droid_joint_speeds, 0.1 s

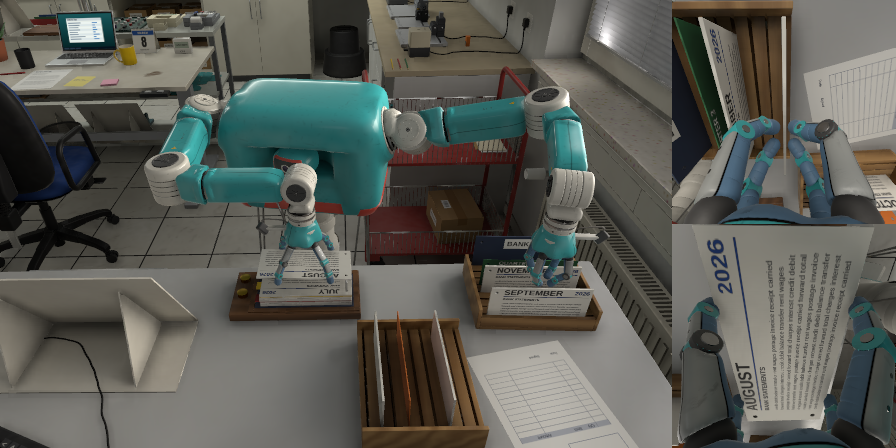R joints 94 13 -70 90 -92 93 129, 375 71 848, 0 0 -100, -83 56 0, 126, tips 0 -81 118, 82 0 117, 0 80 118, -80 0 118. L joints 40 107 -41 95 -73 82 57, 381 582 887, 1 -1 -100, 61 79 0, 17, tips 0 16 123, 15 0 123, 0 -15 123, -16 0 123. Torso joints 321. Base. Camera 1230 325 1583, -80 -17 -57, -19 98 -2

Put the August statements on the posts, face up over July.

[-0.02, -0.01, -0.03, 0.01, -0.02, -0.01, 0.03, 0.00, 0.000, 0.000, 0.000, 0.000, 0.000, 0.000, 0.000, 0.000, 0.000, 0.000, 0.000, 0.000, -0.01, 0.01, -0.01, 0.00, 0.00, -0.02, -0.01, 0.86, 0.000, 0.000, 0.000, 0.000, 0.000, 0.000, 0.000, 0.000, 0.000, 0.000, 0.000, 0.000, 0.000, 0.000, 0.000, 0.00]
